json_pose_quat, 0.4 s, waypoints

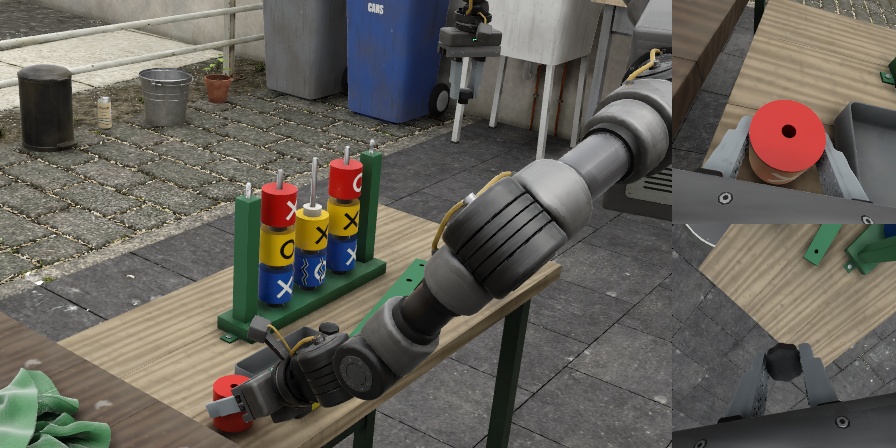R 445 -232 329, 0 0 -100, 75 66 0, 29. L 554 518 41, 78 -24 -58, -29 -96 0, 57. Base. Camera 56 1536 783, 31 -87 -38, -93 -36 6
{"right": {"position": [0.445, -0.232, 0.329], "rotation": [0.000, 0.410, 0.912, 0.000], "gripper": 0.029}, "left": {"position": [0.554, 0.518, 0.041], "rotation": [0.068, 0.878, -0.131, 0.455], "gripper": 0.057}, "base": [0.000, 0.000, 0.000]}

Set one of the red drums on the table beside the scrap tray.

{"right": {"position": [0.445, -0.232, 0.328], "gripper": 0.018}, "left": {"position": [0.554, 0.518, 0.035], "rotation": [0.067, 0.879, -0.131, 0.454], "gripper": 0.045}}
